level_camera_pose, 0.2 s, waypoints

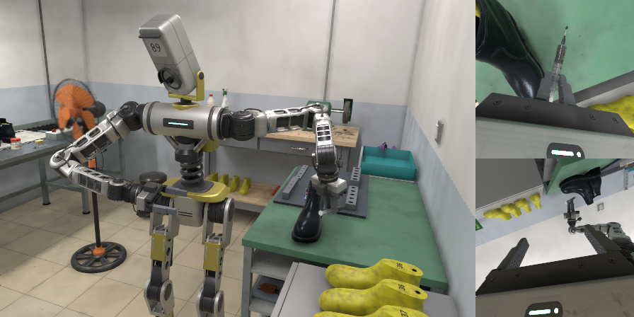R -176 477 1096, 99 10 -13, 14 -10 98, 110. L 335 502 1137, 23 96 16, 58 0 -81, 16. Base. Camera 624, 1 28 96, 100 -4 0
R456619524599510487514490598110 L584625534523596516558500419016 B500500500

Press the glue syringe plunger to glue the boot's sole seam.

L586625540522596517560500420009 B509500488
